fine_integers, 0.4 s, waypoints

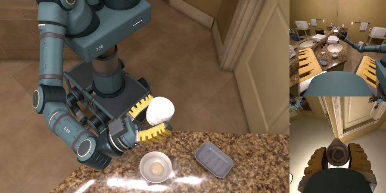R 652 -301 378, 39 74 54, -88 47 0, 49. L 540 196 469, 19 -98 -7, -98 -18 -11, 87. Camera 834 -550 890, -39 42 -82, 72 70 2
65207,-30123,37803,-5403,8924,9874,4936,53995,19636,46918,13552,-12506,13812,8697

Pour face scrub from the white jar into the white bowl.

65315,-30171,29142,-5441,8941,9896,4046,54022,19518,47015,13549,-12517,13812,8702
